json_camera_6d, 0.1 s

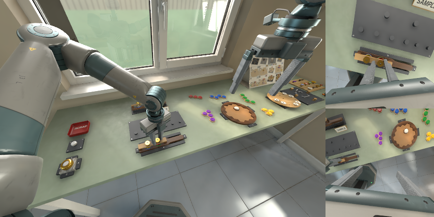R 325 -65 394, 0 74 67, 100 6 -7, 128. L -28 157 551, 0 74 67, 75 -44 49, 32. Camera 539, 0 -74 -67
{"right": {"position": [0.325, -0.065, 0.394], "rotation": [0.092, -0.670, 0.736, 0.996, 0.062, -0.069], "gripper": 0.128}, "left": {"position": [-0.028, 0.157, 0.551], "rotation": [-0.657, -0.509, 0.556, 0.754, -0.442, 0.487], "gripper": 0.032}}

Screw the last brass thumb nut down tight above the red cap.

{"right": {"position": [0.325, -0.065, 0.394], "rotation": [0.092, -0.671, 0.736, 0.996, 0.061, -0.069], "gripper": 0.128}, "left": {"position": [-0.028, 0.157, 0.551], "rotation": [-0.416, -0.614, 0.671, 0.909, -0.278, 0.310], "gripper": 0.014}}
